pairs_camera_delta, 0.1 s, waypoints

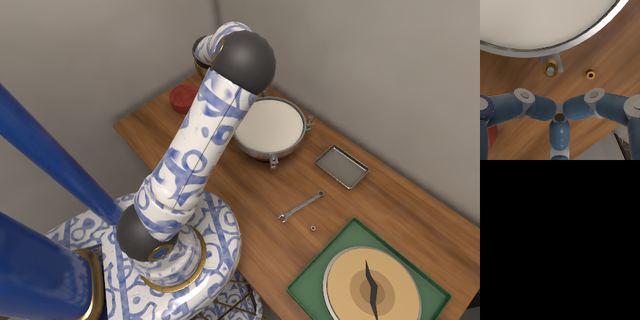R -67 -128 939, 5 55 83, -62 67 -40, 8, tips 0 -12 131, 10 6 132, -11 6 132. Base. Camera 1642, -7 -55 -83

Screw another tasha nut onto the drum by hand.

position x=+23 y=-3 z=+15 rotation rx=-0.1 ry=-2.5 rz=-4.6 grip=-8 thumb thumb_x=+0 thumb_y=+4 thumb_z=-2 index index_x=-6 index_y=-4 index_z=-4 middle middle_x=+7 middle_y=-4 middle_z=-4 | base forward=+0 left=+0 turn_left=+0.0
